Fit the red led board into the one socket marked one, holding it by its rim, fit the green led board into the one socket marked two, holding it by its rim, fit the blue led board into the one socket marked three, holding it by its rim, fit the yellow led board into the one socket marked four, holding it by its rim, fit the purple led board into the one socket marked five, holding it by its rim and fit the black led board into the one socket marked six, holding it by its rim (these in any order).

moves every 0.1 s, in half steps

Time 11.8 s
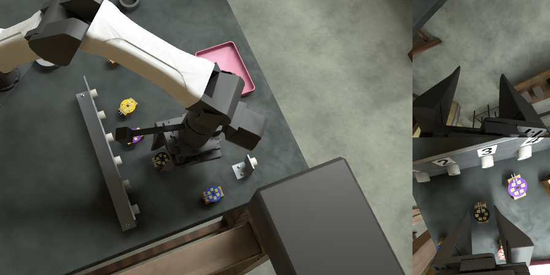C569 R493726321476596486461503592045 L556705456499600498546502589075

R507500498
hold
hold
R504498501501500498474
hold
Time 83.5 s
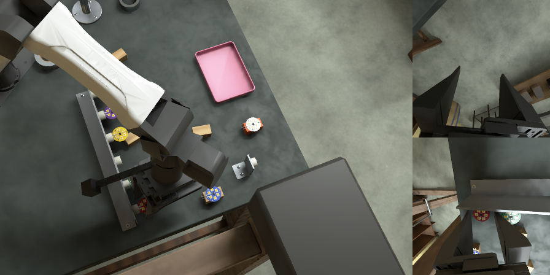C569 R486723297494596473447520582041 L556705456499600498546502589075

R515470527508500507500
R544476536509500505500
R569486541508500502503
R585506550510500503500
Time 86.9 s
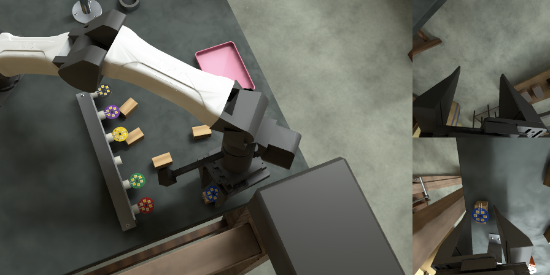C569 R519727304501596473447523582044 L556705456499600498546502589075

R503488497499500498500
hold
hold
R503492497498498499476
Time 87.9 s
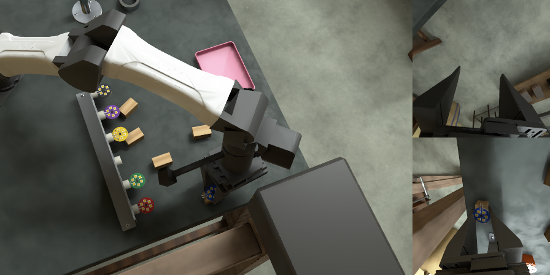C569 R519727304502596473447524582027 L556705456499600498546502589075

R503458505497500495500
R498444514495500488500
R466456532493500488500
R439456545
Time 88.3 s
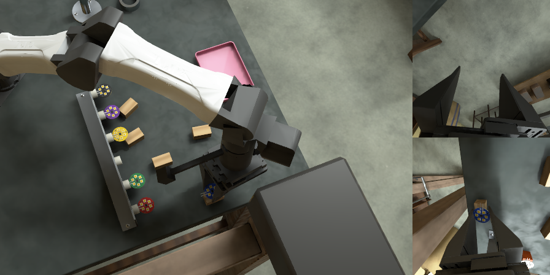C569 R517725305501596474447523582027 L556705456499600498546502589075

R428452552
R424462553491500481500
R421478550491500483500
R417492547493500488500
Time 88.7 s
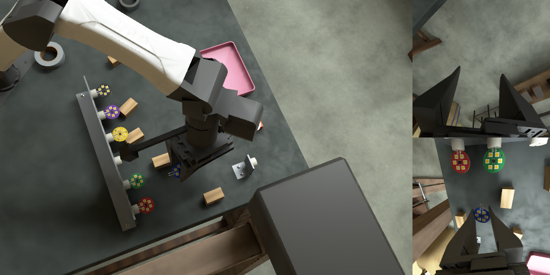C569 R502721314502596473446524581027 L556705456499600498546502589075

R418498545
R423498542493500488500
R437504531496498486500
R451508517498498487500
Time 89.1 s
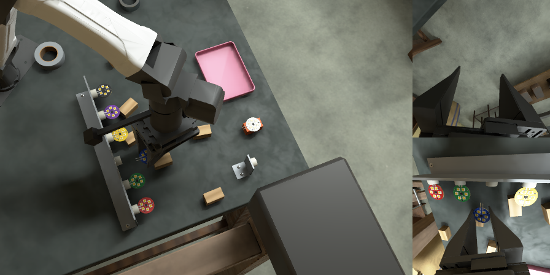C569 R486723321501596473446524581027 L556705456499600498546502589075

R473508500
R487504488497498489500
R499502489498498493500
R504498495499498498500
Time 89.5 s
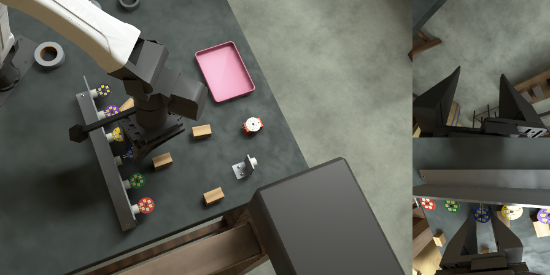C569 R481725322502596474445523580027 L556705456499600498546502589075

R504496499
R504496499500498500500
R504496499
hold
R504496499498500499500
R506492495491500495500
R506488493482500491500
R505482489473500484500
R505480491468500482500
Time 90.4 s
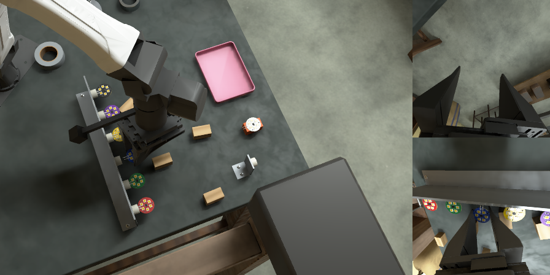C569 R481725321503596471445526579027 L556705456499600498546502589075

R502486492479500487500
R507494492490500493500
R505498489497502497500
R502500492
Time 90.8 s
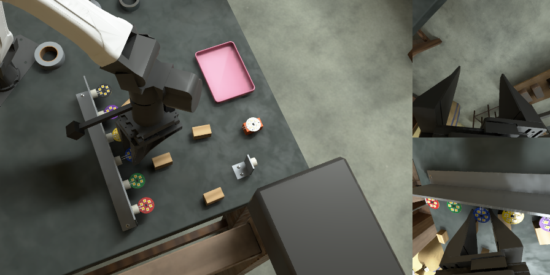C569 R481725321505594465445532577027 L556705456499600498546502589075

hold
hold
R505506489494500500500
R506512485489500501500
R503506490491500502500
R499502496496500501500
R496500501
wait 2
R480500504502500509500
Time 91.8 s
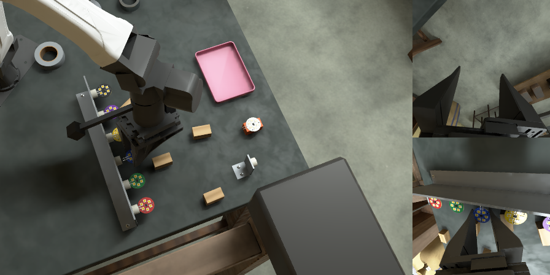C569 R481725321506593463445534576027 L556705456499600498546502589075

R466500509504500516500
R464500510506500516500
R464500508504500516500
R460498503501502517500
R451496496498502520500
R438492490495506524500
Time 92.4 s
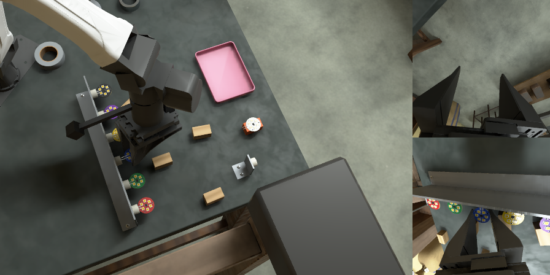C569 R480725321504593465444531577027 L556705456499600498546502589075

R429488487493506525500
R427488485
R427488487
R427488487493506525500
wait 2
R466494494496502513500
R501498498499500502500
R516504496496502499500
R523510494492504498500
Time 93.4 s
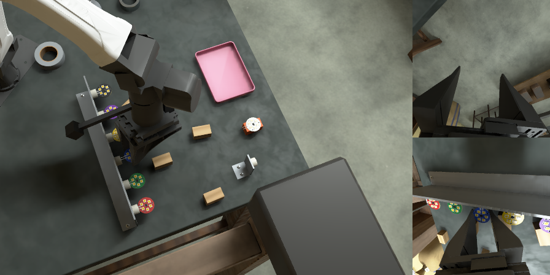C569 R480725321505593464445532577027 L556705456499600498546502589075

R516506494496502499500
R506500495498502499500
R504492495499500498500
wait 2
R514474489493500489500
R520462483486500483500
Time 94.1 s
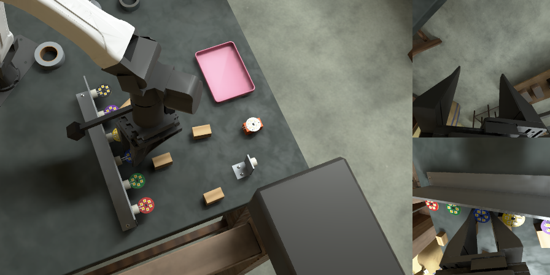C569 R480726321504593464445532577027 L556705456499600498546502589075

R514474487491500489500
R506488493495500494500
R501498498500500500500
R498502499
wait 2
R482502503502498509500
R469502507504498516500
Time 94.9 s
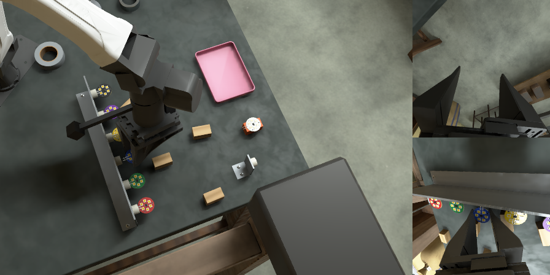C569 R481725320506593463445534577027 L556705456499600498546502589075

R466502509
R467502507504500516500
R461500499501500519500
R450498494498502520500
R437496488495504524500
R424492482495506526500
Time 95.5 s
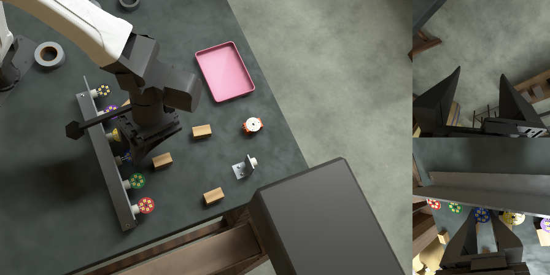C569 R480725321504593464445532577027 L556705456499600498546502589075

R422492481
R423492484493508525500
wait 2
R403488484494508536500
R378484481491510545500
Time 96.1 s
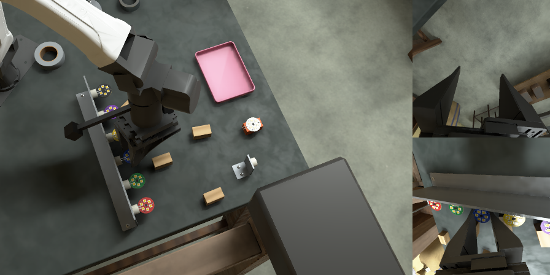C569 R479725320504593464445532577027 L556705456499600498546502589075

R354480478490512555500
R336476477490514564500
R335476479489514566500
R345476481490512564500
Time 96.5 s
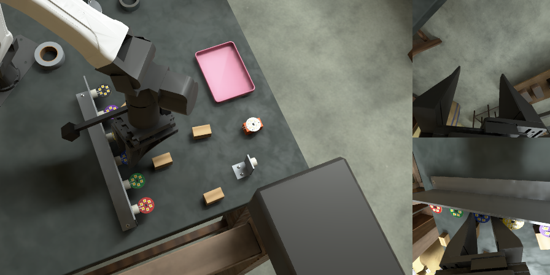C569 R479725320504593463445533577027 L556705456499600498546502589075

R373482484491510552500
R406488487493508538500
R440492491495504526500
R473496494497502512500
R506498500501498498500
R530500505501496490500
R522500504500496492500
R506502502501498498500
R500500500500500500500
hold
hold
R500500500500500500512
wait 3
R498498501
R493478504499500502500
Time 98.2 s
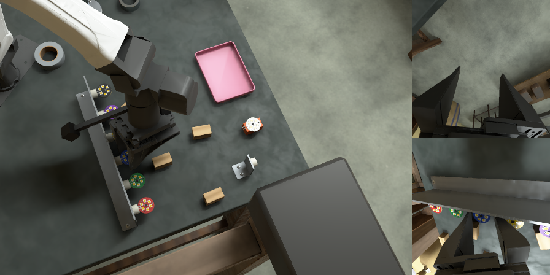C569 R479725320504593463445533577039 L556705456499600498546502589075

R486456511497500503500
R484428520496500505500
R490402528497500503500
R507392533497502503500
